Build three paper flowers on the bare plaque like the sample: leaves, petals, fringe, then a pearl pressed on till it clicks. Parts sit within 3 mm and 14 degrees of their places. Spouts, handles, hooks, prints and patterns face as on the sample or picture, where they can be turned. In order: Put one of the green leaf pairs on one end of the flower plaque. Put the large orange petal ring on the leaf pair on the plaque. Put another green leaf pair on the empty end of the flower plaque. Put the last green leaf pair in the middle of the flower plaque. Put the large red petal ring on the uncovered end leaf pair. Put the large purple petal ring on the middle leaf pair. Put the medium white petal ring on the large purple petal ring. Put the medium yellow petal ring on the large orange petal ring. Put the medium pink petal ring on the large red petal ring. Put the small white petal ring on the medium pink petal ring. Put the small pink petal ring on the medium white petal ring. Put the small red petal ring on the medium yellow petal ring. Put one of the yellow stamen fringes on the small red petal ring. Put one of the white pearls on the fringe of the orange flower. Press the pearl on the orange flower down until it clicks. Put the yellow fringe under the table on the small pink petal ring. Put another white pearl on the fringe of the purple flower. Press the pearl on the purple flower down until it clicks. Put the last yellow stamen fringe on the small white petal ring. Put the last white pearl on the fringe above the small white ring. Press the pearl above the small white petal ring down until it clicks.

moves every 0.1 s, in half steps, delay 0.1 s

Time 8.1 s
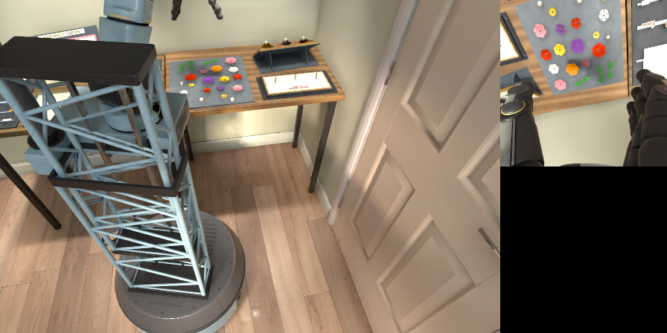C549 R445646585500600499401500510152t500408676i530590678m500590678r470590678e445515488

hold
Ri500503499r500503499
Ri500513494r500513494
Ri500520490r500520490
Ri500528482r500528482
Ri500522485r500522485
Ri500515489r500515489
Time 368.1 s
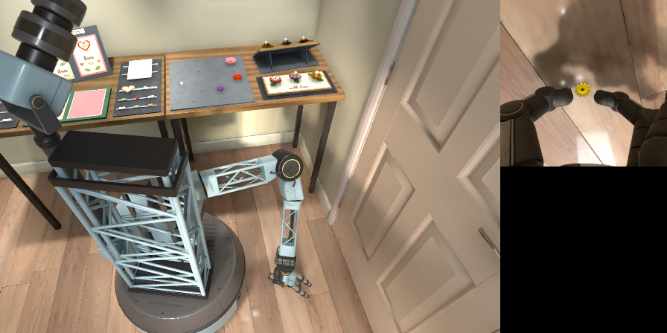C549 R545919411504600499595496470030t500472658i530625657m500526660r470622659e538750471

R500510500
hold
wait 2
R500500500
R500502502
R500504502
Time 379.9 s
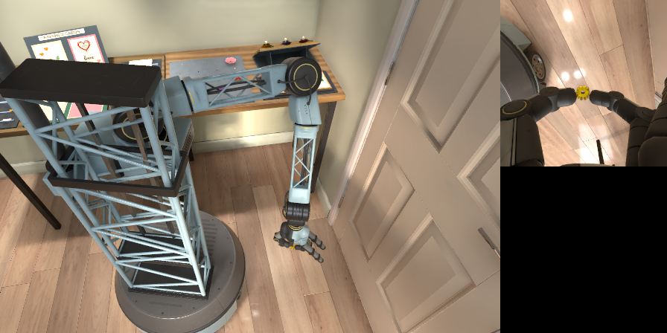C549 R545812411503600499595497470018t500477658i530621660m500519660r470622659e538643469

R500458500e502458498
R500458500e500458500
R500458500e500460500
R500460500e500462500
R500464500e502464496
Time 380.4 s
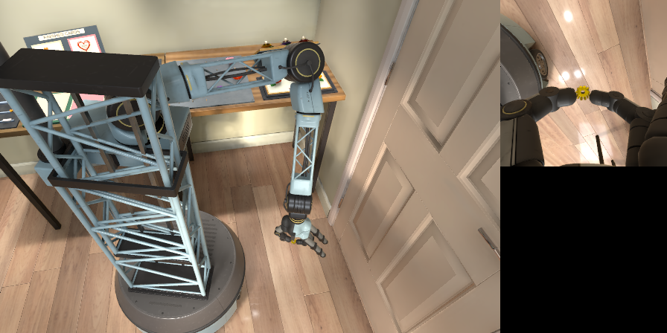C549 R545800411503600499595497470018t500477658i530621660m500519660r470622659e538631469

R500470500e502468496
R500476500e500474502
R500482500e502484502
R500488500e502490502
Re502494502
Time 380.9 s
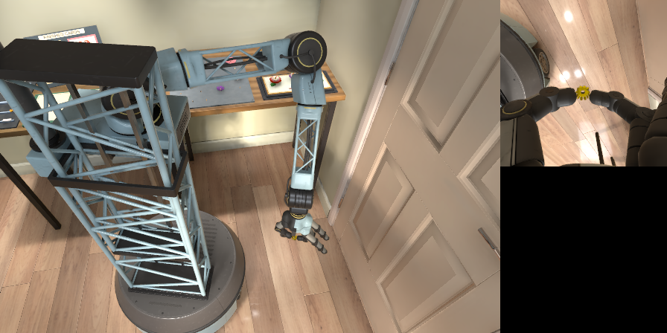C549 R545793411503600499595497470018t500477658i530621660m500519660r470622659e538623469

hold
hold
R500498502
R499494510502494502500
R500490518502486502500
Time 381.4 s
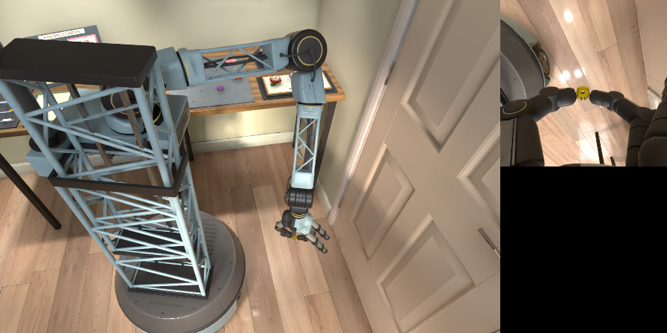C549 R545792411503600499596497471018t500477658i530621660m500519660r470622659e538623469

R500488522500482500500
R499486524500480500500
R499484526500480500500
R499484528500480500500
R499484530500476500500
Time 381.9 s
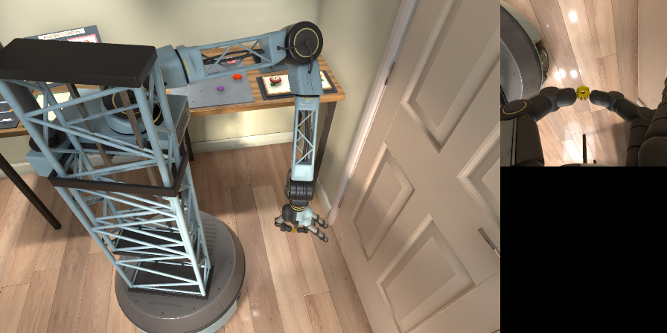C549 R545788418502600500599498488018t500477658i530621660m500519660r470622659e536620476

R499484528500476500500
R499482530500476502500
R498480532500474502500
R498480534500472500500
R498478534500472500500
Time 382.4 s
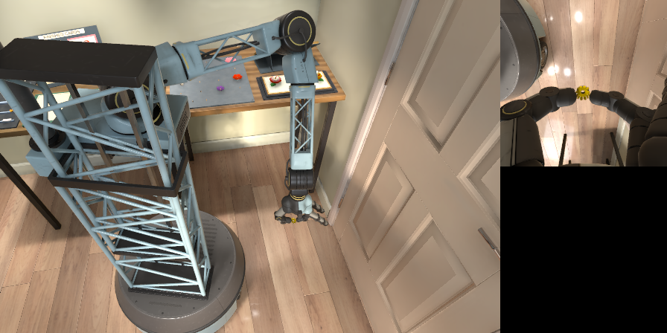C549 R544784425502600501600498509018t500477658i530621660m500519660r470622659e531617486

R498478534500470500500
R498478534500470500500
R498476534500468500500
R498474536500468500500
R498474536500468500500
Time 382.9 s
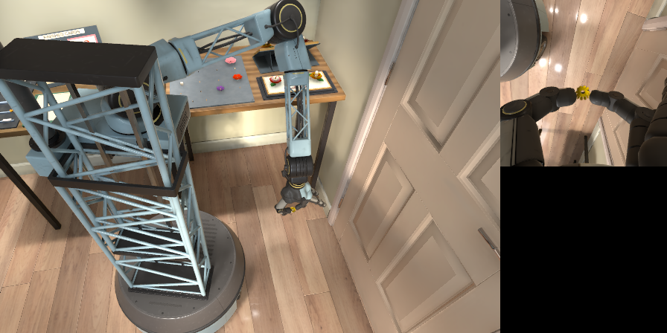C549 R544777436502600501591498540018t500477658i530621660m500519660r470622659e525614497

R498474534500466500500
R498472534500466500500
R498470536500466500500
R496470534500466502500
R496470534500464502500
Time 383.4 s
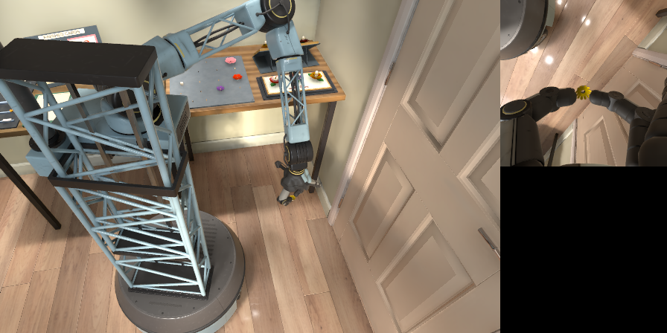C549 R543770445502600502574497567017t500478658i530621660m500519660r470622659e517608507

R498470534500464500500
R498468534500464500500
R496466534500464500500
R496466532500464500500
R499466530500464500500
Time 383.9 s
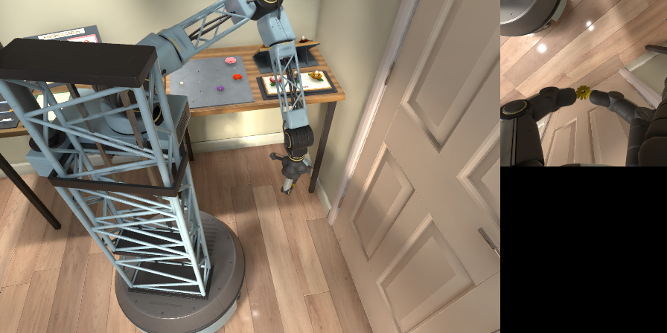C549 R542761454501600503546497589017t500478658i530621660m500519660r470622659e508602515

R499464530500462500500
R497464530500462502500
R497464530500464502500
R497464528500464500500
R497464528500462500500
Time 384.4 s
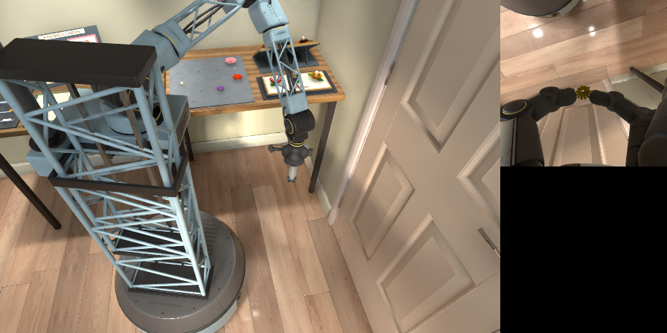C549 R542751462500600503512497599017t500478658i530621660m500519660r470622659e500594520

R497462528500462500500
R497462526500464500500
R497462524500464500500
R495462524500464500500
R496460522500464500500e469472511
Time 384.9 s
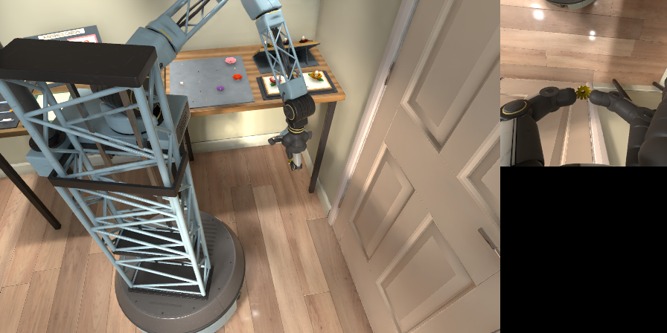C549 R541742469499600503480497598017t500478658i530621660m500519660r470622659e492585524

R498460522500464502500
R498462522500466502500
R496466518500468500500e493442477
R491478507500476502500e530414431
R496482504500484502500e552398393
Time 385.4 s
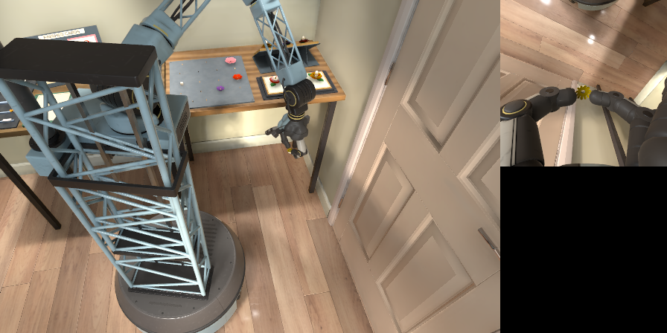C549 R539731475498600503447497585017t500478658i530622660m500518660r470622659e486575523

R503480508500486500500e539416406
R503478510500486498500e514450449
R499480510500484500500e501470474
R497474512500478502500e500460462
R496466514500472502500e500450450
